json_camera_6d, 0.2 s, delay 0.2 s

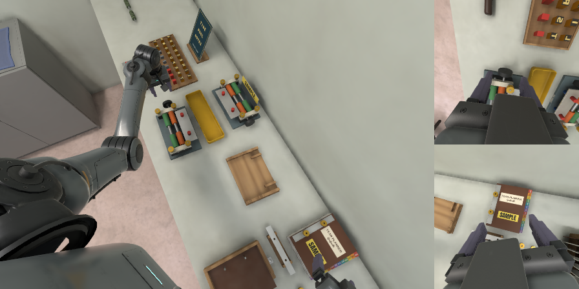R 338 373 607, 38 -10 92, 75 62 -24, 94. L -243 -240 924, -1 31 95, 92 -36 13, 60. Base. Head 42 69. Camera 902, 0 -36 -93
{"right": {"position": [0.338, 0.373, 0.607], "rotation": [0.543, -0.780, -0.311, 0.748, 0.617, -0.242], "gripper": 0.094}, "left": {"position": [-0.243, -0.240, 0.924], "rotation": [-0.383, -0.878, 0.287, 0.924, -0.360, 0.129], "gripper": 0.060}, "base": [0.000, 0.000, 0.000], "head": [0.725, 1.200]}

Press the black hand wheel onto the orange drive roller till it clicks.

{"right": {"position": [0.338, 0.373, 0.607], "rotation": [0.543, -0.780, -0.310, 0.748, 0.617, -0.242], "gripper": 0.094}, "left": {"position": [-0.244, -0.243, 0.921], "rotation": [-0.383, -0.878, 0.289, 0.924, -0.360, 0.131], "gripper": 0.060}, "base": [0.000, 0.000, 0.000], "head": [0.724, 1.200]}
